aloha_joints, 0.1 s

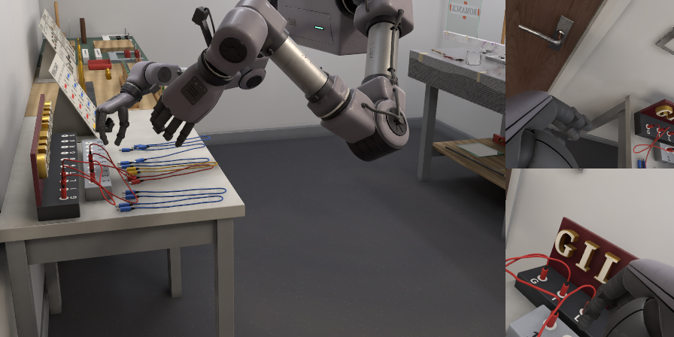R joints -9 37 113 45 -47 7, 482 -353 130, 19 28 -94, 97 11 23, 10, tips 15 29 124, 22 64 125, 5 43 74, -11 40 66, -27 37 60. L joints 29 38 112 84 -100 69, 498 250 369, -33 -83 -46, -84 3 55, 96, tips 15 12 123, 26 -105 124, 5 -106 125, -16 -106 122, -40 -102 103. Torso joints 586. Base. Camera 905 1316 648, -43 -84 -34, -89 46 0
[0.512, 0.659, 1.946, 1.467, -1.751, 1.201, 1.00, 0.015, 0.012, 0.123, 0.026, -0.105, 0.124, 0.005, -0.106, 0.125, -0.016, -0.106, 0.122, -0.040, -0.102, 0.103, -0.162, 0.637, 1.967, 0.789, -0.828, 0.129, 0.11, 0.015, 0.029, 0.124, 0.022, 0.064, 0.125, 0.005, 0.043, 0.074, -0.011, 0.040, 0.066, -0.027, 0.037, 0.060, 0.586, 0.000, 0.000, 0.000]

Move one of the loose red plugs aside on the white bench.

[0.512, 0.658, 1.946, 1.466, -1.751, 1.200, 1.00, 0.015, 0.012, 0.123, 0.026, -0.105, 0.124, 0.005, -0.106, 0.125, -0.016, -0.106, 0.122, -0.040, -0.102, 0.103, -0.346, 0.789, 2.067, 0.874, -0.639, -0.053, 0.11, 0.015, 0.028, 0.124, 0.022, 0.064, 0.125, 0.005, 0.043, 0.074, -0.011, 0.040, 0.066, -0.027, 0.038, 0.059, 0.586, 0.000, 0.000, 0.000]
